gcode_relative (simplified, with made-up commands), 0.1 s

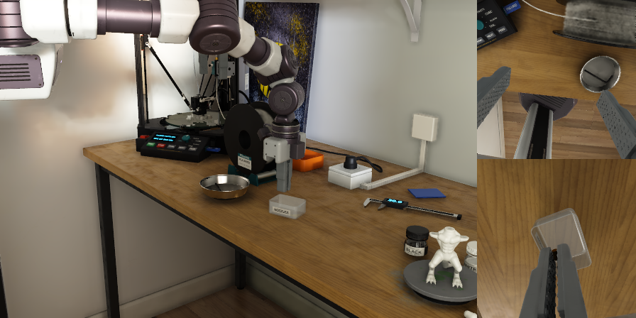R 616 -102 803, -1 0 -100, 80 60 -1, 6. L 513 217 1047, 0 0 -100, 28 -96 0, 104. Camera 229 -1234 1252, 23 93 -29, 97 -24 0

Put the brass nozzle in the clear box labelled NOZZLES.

T1 G91 G1 X1.6 Y-0.3 Z-2.6 A0.0 B0.1 C0.4 S0.0
